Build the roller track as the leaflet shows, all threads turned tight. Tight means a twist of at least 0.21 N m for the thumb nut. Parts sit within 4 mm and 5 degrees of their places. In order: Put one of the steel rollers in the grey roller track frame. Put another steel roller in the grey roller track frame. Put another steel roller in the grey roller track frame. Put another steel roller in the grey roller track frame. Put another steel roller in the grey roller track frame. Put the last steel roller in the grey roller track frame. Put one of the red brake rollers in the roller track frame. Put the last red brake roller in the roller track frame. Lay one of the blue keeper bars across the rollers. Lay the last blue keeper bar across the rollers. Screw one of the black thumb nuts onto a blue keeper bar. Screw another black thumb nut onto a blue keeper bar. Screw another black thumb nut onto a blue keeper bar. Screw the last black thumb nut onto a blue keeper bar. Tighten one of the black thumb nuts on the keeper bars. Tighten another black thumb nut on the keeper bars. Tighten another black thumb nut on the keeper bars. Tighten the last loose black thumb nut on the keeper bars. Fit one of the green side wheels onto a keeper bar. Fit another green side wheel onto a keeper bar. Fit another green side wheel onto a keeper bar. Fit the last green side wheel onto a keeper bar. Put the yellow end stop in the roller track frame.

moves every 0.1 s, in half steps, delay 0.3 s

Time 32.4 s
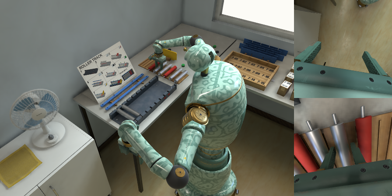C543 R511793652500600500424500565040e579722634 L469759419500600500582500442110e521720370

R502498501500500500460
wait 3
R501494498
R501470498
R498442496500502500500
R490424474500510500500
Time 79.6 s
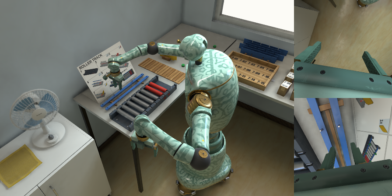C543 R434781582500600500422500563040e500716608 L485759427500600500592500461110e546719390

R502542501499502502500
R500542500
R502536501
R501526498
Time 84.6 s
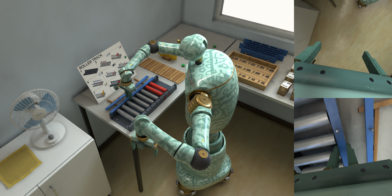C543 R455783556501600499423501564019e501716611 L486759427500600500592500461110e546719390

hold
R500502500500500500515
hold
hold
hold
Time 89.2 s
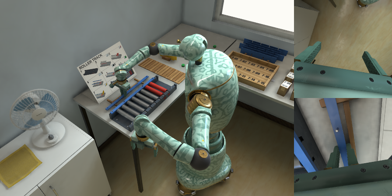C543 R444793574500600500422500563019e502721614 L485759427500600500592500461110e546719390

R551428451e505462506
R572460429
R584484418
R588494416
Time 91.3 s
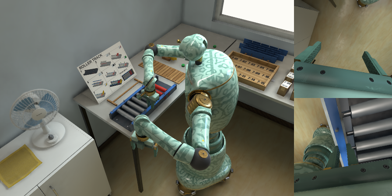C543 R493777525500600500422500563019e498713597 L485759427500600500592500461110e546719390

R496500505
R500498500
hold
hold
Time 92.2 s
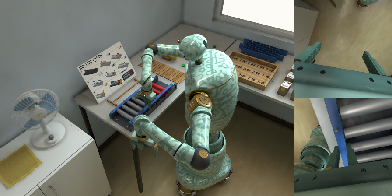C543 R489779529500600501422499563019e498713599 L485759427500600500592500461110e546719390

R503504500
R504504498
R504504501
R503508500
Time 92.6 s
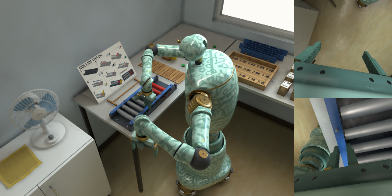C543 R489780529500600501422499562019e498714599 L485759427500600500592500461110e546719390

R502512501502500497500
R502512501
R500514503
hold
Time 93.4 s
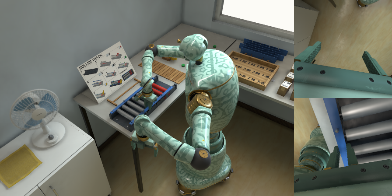C543 R489782529500600500422500563019e498716599 L486759427500600500592500461110e546719390

R500474500504500498500
R502466501504500498500
R502468501502500497500
R500474500502500497500
R499480502
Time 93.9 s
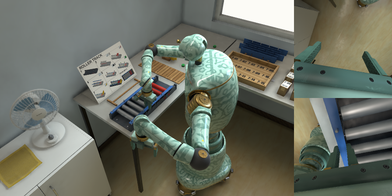C543 R489780529501600502422500563019e498714599 L485759427500600500592500461110e546719390

R500484500
hold
hold
hold
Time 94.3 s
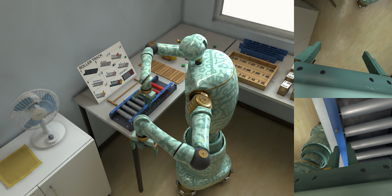C543 R489775529503600503422500563019e498710598 L485759427500600500592500461110e546719390

hold
R503516502501502498500
R503530502501504498500
R502522501
hold
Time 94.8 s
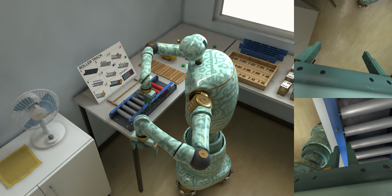C543 R489774529502600503422500563019e498710598 L485759427500600500592500461110e546719390

hold
R502504501500498500500
R500508500
R500510500
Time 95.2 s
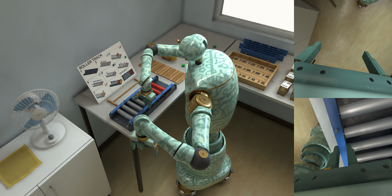C543 R489778529503600503423500564019e498713598 L485759427500600500592500461110e546719390

R502506501
R503504500
R503504500
R504504498
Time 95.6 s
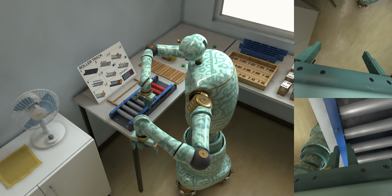C543 R489780529503600503423500563019e498714598 L485759427500600500592500461110e546719390

R504504498
R503506500
R503510500
R503512500
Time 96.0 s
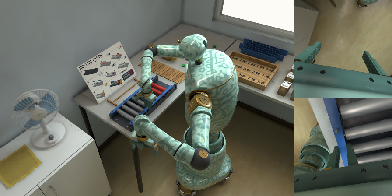C543 R489781529503600503423500563019e498714598 L485759427500600500592500461110e546719390

R500512500
hold
hold
R502498501
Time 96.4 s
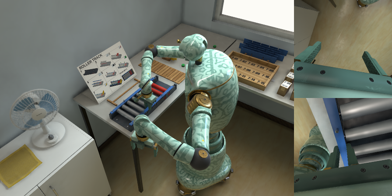C543 R489784529503600503423500563019e498716597 L485759427500600500592500461110e546719390

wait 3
R502500501500500500518
hold
hold
R500498500
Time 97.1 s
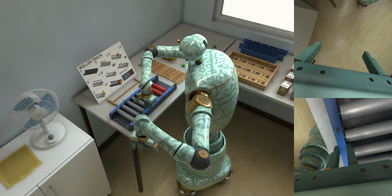C543 R489785529503600503423500563019e498716597 L485759427500600500592500461110e546719390

R500482500
R500456500e502480504
R503426510500504500500
R506406525500512500500
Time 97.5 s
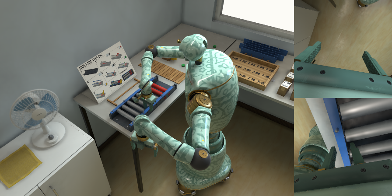C543 R489785529503600503423500563037e498716597 L485759427500600500592500461110e546719390

R513414555502528501500
R520446591502548501500
R526476616500560503500
R530494624502564501500
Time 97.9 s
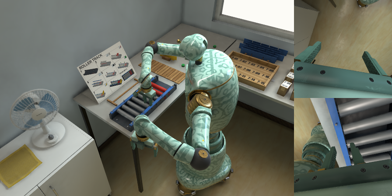C543 R490771531503600503425500566037e499709601 L485759427500600500592500461110e546719390

R533500624502566501500
R536500624502568501500
R540500625503568500500
R543500624504568501500
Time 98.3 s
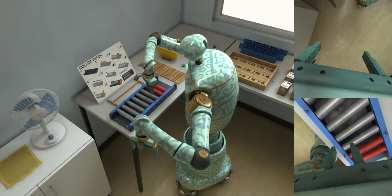C543 R495763553502600502456499590037e507706623 L485759427500600500592500461110e546719390

R546502621504568501500
R547502619502568501500
R551500620502570501500
R554500620503572500500
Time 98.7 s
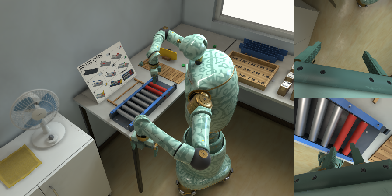C543 R503763579502600502504498600037e526709646 L485759427500600500592500461110e546719390

R559500616503572500500
R562500613504572501500
R566500611504572501500
R570500612503572500500
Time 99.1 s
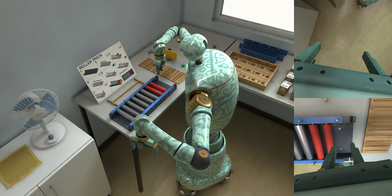C543 R512763601501600501546498589037e554713662 L485759427500600500592500461110e546719390

R574500607502572501500e643532479
R578500606504574501500
R583502602503574500500
R587500600503574500500
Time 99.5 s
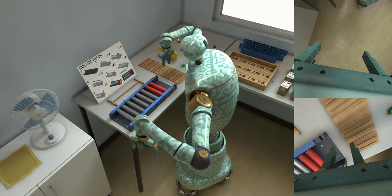C543 R526763627501600501588498548037e586718664 L486759427500600500592500461110e546719390

R593500595503574500500e600516443
R596500589503574500500
R599500584503572500500
R604498581503572500500
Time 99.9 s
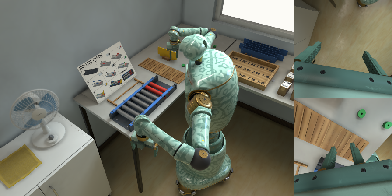C543 R543763648501600501600499496037e613723655 L486759427500600500592500461110e546719390

R609500574503572500500e560506442
R611500568503570500500e549508447
R614500565501570498500e544504450
R616500562501570498500e532502459
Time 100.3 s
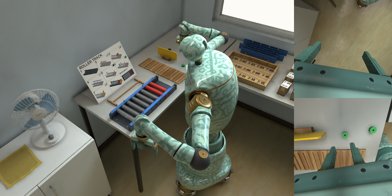C543 R563763666500600501585500447037e630725642 L486759427500600500592500461110e546720390

R618500560501568498500
R617500558501568498500
R619498559501568498500e516482479
R619498559503568500500
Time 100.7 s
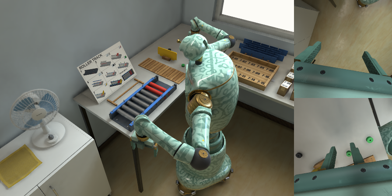C543 R587763679500600500548500412037e639726632 L486759427500600500592500461110e546719390

R619500559501568498500
R617500558501568498500
R616506559501568498500
R614516558502566497500
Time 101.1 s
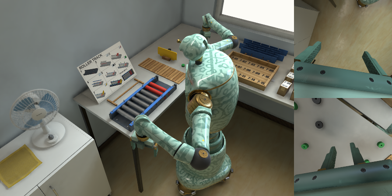C543 R611763691500600500500500400037e642724628 L486759427500600500592500461110e546719390

R597542547502556497500e477498533
R570574534501540498500e478518526
R541584519501524496500e483532519
R518574509e491530505
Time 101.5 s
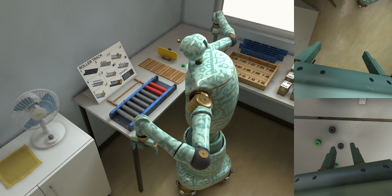C543 R634765703499600500453499412037e639722633 L486759427500600500592500461110e546719390

R508548503e497516500
R503520500e501508496
hold
hold
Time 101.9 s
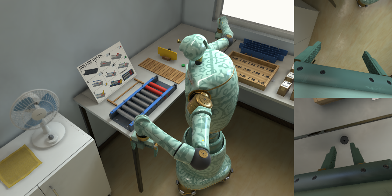C543 R644781708500600499437499423037e635727637 L486759427500600500592500461110e546719390

R502500501
hold
hold
R493522499502500501509
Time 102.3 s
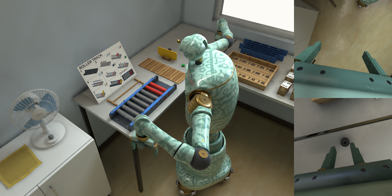C543 R644783708501600500437500423037e635728636 L486759427500600500592500461110e546719390

R487546497
R491552498
R497544500499502502500
R500532500
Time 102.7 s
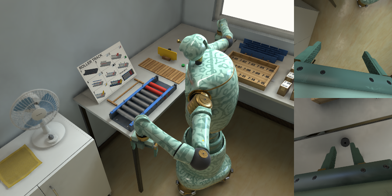C543 R644784708501600500437500423037e635729636 L486759427500600500592500461110e546719390

R500524500
R500514500
R500504500
hold
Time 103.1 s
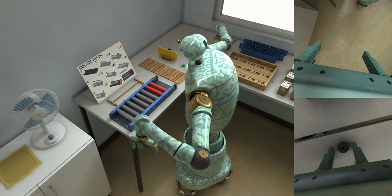C543 R642794708500600500436500423046e633735637 L486759427500600500592500461110e546719390

hold
R500498500500498500460
R500500500500498500460
R500500500500500500468
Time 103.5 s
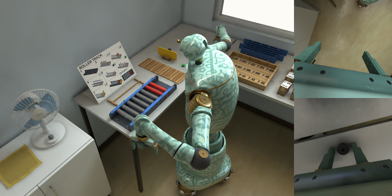C543 R642797708499600500436500423046e633736637 L486759427500600500592500461110e546719390

hold
R500484500
R500458500
R495428496500498500500
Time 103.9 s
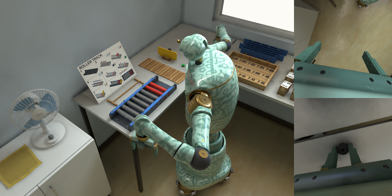C543 R642797708500600500436500423029e633736637 L486759427500600500592500461110e546719390

R486404492500492500500
R460410479500476500500
R425438463500458500500
R402468450499444502500
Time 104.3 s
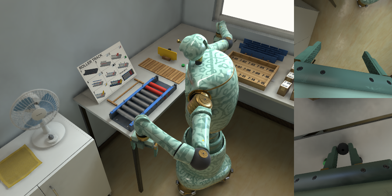C543 R642788708500600500437500423029e635731636 L486759427500600500592500461110e546719390

R392490444499438502500e519500472
R388500442499436502500e512506481
R390502440499436502500e507504488
R390502440498436503500e501502498
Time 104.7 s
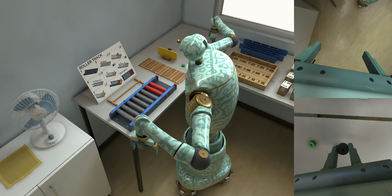C543 R625774699500600501466501406029e641722629 L486759427500600500592500461110e546719390

R390502440498436503500e495498509
R390502440499436502500e489498517
R388502439497436500500e481500528
R386502438497436500500e473500538
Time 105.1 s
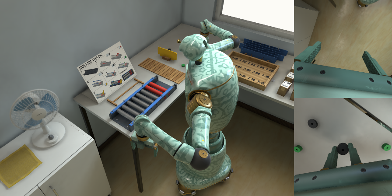C543 R602774687500600501511501401029e643723626 L486759427500600500592500461110e546719390

R389502437499436502500e470498542
R392500437499434502500e462498549
R390500436499434502500e450498558
R389502434499434502500e442500562
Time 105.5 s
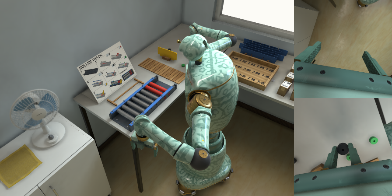C543 R579774674500600500555500416029e639722632 L485759427500600500592500461110e546720390

R390500433499434502500e429500566
R393500430499436502500e416498566
R394500428499436502500e401496565
R395500427499434502500
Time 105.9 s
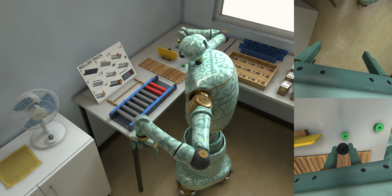C543 R559774662500600500584500446029e629721643 L486759427500600500592500461110e546719390

R396498425499434502500
R400500420499434502500
R402500414499434502500
R410500408499436502500
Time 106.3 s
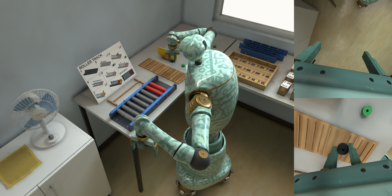C543 R535774646500600500600500496029e609720657 L485759427500600500592500461110e546720390

R418498404499438502500e361488509
R425498401499440502500e365488495
R428498404498442503500
R439502415499450502500
